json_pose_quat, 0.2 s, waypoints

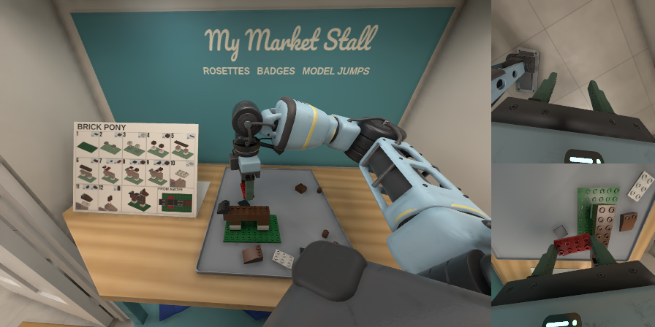R 461 -335 972, 0 -1 -100, -83 56 -1, 63. L -33 293 260, -32 0 -95, 1 100 0, 60. Base. Head -45 31. Camera 193 -64 1286, 61 -61 -52, -71 -71 0
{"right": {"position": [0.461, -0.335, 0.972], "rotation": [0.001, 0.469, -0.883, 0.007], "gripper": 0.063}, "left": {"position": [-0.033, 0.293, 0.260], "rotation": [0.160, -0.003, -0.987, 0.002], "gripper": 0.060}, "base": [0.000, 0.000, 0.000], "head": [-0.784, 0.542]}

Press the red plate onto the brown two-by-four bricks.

{"right": {"position": [0.439, -0.297, 0.978], "rotation": [0.003, 0.402, -0.916, 0.002], "gripper": 0.053}, "head": [-0.776, 0.543]}
